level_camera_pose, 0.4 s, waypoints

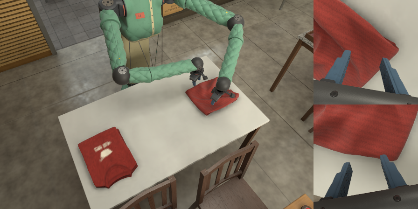R 278 1311 1159, 13 98 13, -62 18 -76, 50. L 387 1310 984, -4 99 15, -64 9 -76, 52. Base. Camera 1430, -1 81 59, 100 1 0
R570828540513598513438518424050 L597828496496599515436509424052 B500500500

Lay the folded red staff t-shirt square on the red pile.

R557834530522597512416525452050 L581834488522597512416525452052
